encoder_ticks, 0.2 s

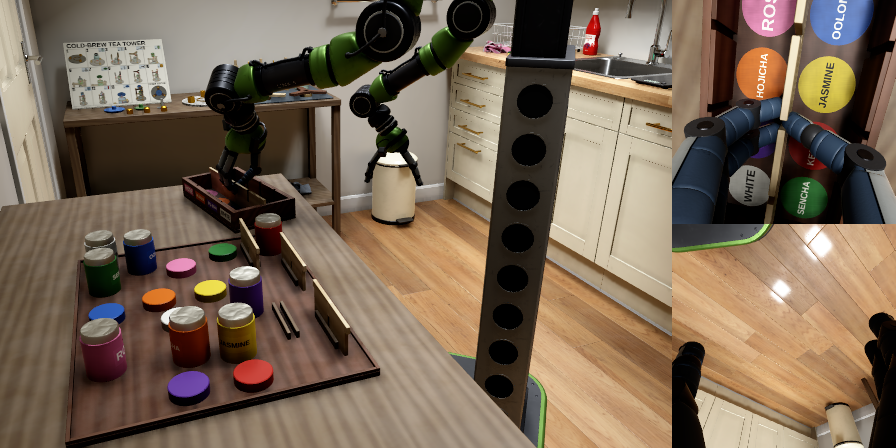R joints 3 -9 66 -9 -97 3, 246 -268 771, -2 -16 -99, 100 -1 -2, 126, tips 0 -75 146, 12 74 147, -12 74 147. L joints 4 3 74 33 -86 43, 488 185 872, 30 -1 -95, -51 -85 -15, 0, tips 0 7 144, 12 -8 146, -12 -8 146. Torso joints 845. Base. Camera -155 1281 1308, 32 -86 -39, -94 -35 0
2084,1941,2796,1950,941,2081,126,0,-75,146,12,74,147,-12,74,147,2095,2077,2886,2426,1065,2536,0,0,7,144,12,-8,146,-12,-8,146,845,0,0,2048

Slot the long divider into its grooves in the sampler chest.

2084,1942,2796,1950,941,2081,126,0,-75,146,12,74,147,-12,74,147,2096,2075,2890,2425,1061,2538,0,0,8,143,12,-9,146,-12,-9,146,845,0,0,2048
